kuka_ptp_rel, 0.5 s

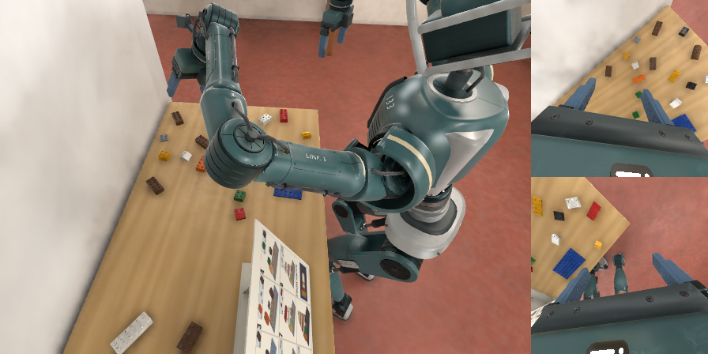R joints 125 47 -105 102 115 -97 53, 429 -217 321, 0 0 -100, 0 -100 0, 110. L joints 130 50 -110 96 88 -85 26, 545 298 372, 49 18 -85, -21 -92 -32, 80. Torso joints 325. Base. Camera 5 652 815, 38 -48 -79, -77 -64 2

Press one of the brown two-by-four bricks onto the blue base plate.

R: PTP_REL {A1 -0.05, A2 0.03, A3 -0.03, A4 0.04, A5 -0.04, A6 0.06, A7 -0.01}
L: PTP_REL {A1 -11.77, A2 4.16, A3 -4.02, A4 -6.72, A5 -1.61, A6 13.32, A7 -4.56}
L: GRIP(52.0)
SET_base({forward 0.2, left 0.2, turn_left -0.01})
